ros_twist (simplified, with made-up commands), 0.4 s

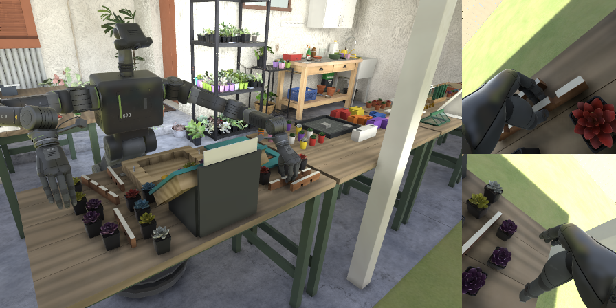R 552 -382 163, 0 0 -100, 100 0 0, 96, tips 15 -12 123, 21 106 124, 4 106 125, -13 107 122, -28 104 102. L 687 399 32, 0 0 -100, -100 4 0, 13, tips 15 -33 125, 23 -61 125, 6 -61 125, -10 -41 66, -21 -39 59. Base. Camera 1403 -457 627, -72 56 -41, 60 80 3

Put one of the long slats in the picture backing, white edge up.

right_twist: {linear: {x: 0.000, y: 0.000, z: 0.000}, angular: {x: 0.00, y: 0.00, z: 0.00}}
right_gripper: {position: 0.096}
right_thumb: {thumb_x: 0.000, thumb_y: 0.000, thumb_z: 0.000}
right_index: {index_x: 0.000, index_y: 0.000, index_z: 0.000}
right_middle: {middle_x: 0.000, middle_y: 0.000, middle_z: 0.000}
right_ring: {ring_x: 0.000, ring_y: 0.000, ring_z: 0.000}
right_little: {little_x: 0.000, little_y: 0.000, little_z: 0.000}
left_twist: {linear: {x: 0.000, y: -0.001, z: 0.040}, angular: {x: 0.00, y: -0.01, z: -0.10}}
left_gripper: {position: 0.000}
left_thumb: {thumb_x: 0.003, thumb_y: -0.044, thumb_z: -0.013}
left_index: {index_x: -0.002, index_y: 0.010, index_z: -0.004}
left_middle: {middle_x: 0.000, middle_y: 0.024, middle_z: -0.008}
left_ring: {ring_x: 0.000, ring_y: 0.000, ring_z: -0.007}
left_little: {little_x: 0.001, little_y: -0.001, little_z: -0.006}
cmd_vel: {linear: {x: 0.000, y: 0.000}, angular: {z: 0.000}}
